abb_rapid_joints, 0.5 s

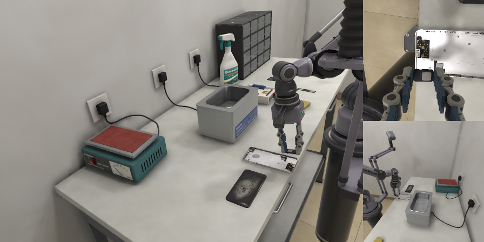R joints -47 -14 127 6 96 -46, 139 182 53, -14 -1 -99, 99 4 -15, 29. Camera -37 858 536, 58 -66 -48, -79 -60 -13
MoveAbsJ [-46.6,-14.3,127.4,5.8,96.0,-45.6], vmax, fine, tool0;
g_MoveTo 28.6;

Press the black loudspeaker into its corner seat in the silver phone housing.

MoveAbsJ [-46.0,-9.0,135.4,6.3,96.1,-46.2], vmax, fine, tool0;
g_MoveTo 27.0;
